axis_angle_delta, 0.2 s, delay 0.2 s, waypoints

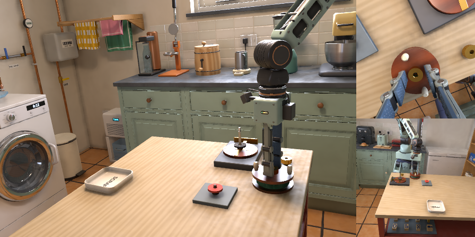R 426 219 57, 0 1 -100, 4 -100 -1, 40. Base. Camera 119 920 431, 63 -72 -30, -77 -63 -9

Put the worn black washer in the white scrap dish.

position: 0.0 0.0 0.5; rotation: -0.02 -0.06 1.00 0.9; gripper: 4.2
base: 0.0 0.0 0.0
